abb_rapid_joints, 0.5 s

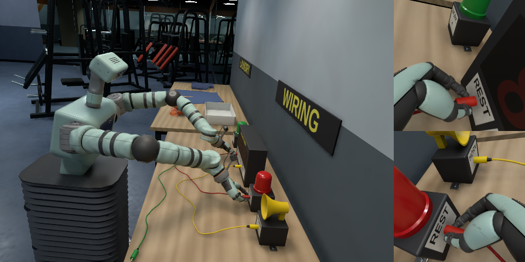R joints 104 47 -103 71 -143 65 -17, 768 -217 42, 77 32 -55, 9 -91 -41, 3, tips 16 28 104, 13 51 106, 6 37 53. L joints 112 37 -115 69 -138 73 -4, 755 181 43, 83 -17 -53, 7 -91 40, 3, tips 10 -27 105, 17 -48 106, 6 -38 53. Torso joints 153. Base. Camera 580 -1120 652, -2 93 -36, 100 4 6
T_ROB_R: MoveAbsJ [104.1,46.8,-103.3,70.7,-143.1,65.1,-16.6], vmax, fine, tool0;
T_ROB_R: g_MoveTo 3.2;
T_ROB_R: Set_thumb [15.6,28.5,104.2];
T_ROB_R: Set_index [13.3,51.0,105.9];
T_ROB_R: Set_middle [5.7,37.5,52.5];
T_ROB_L: MoveAbsJ [111.7,36.9,-114.8,68.8,-137.5,73.1,-3.9], vmax, fine, tool0;
T_ROB_L: g_MoveTo 3.2;
T_ROB_L: Set_thumb [9.6,-27.3,104.8];
T_ROB_L: Set_index [16.8,-48.3,106.4];
T_ROB_L: Set_middle [5.6,-37.9,53.0];
Set_torso [152.8];
Set_base [0.0,0.0,0.0];

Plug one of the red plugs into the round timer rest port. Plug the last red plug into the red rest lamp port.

T_ROB_R: MoveAbsJ [104.9,48.4,-103.8,74.2,-144.1,66.3,-15.4], vmax, fine, tool0;
T_ROB_R: g_MoveTo 14.2;
T_ROB_R: Set_thumb [15.0,18.7,104.2];
T_ROB_R: Set_index [13.2,61.0,105.1];
T_ROB_R: Set_middle [5.7,37.0,55.0];
T_ROB_L: MoveAbsJ [112.6,37.9,-115.2,71.4,-138.2,74.0,-2.8], vmax, fine, tool0;
T_ROB_L: g_MoveTo 13.9;
T_ROB_L: Set_thumb [10.3,-18.6,103.8];
T_ROB_L: Set_index [14.8,-58.9,105.2];
T_ROB_L: Set_middle [5.6,-37.4,55.5];
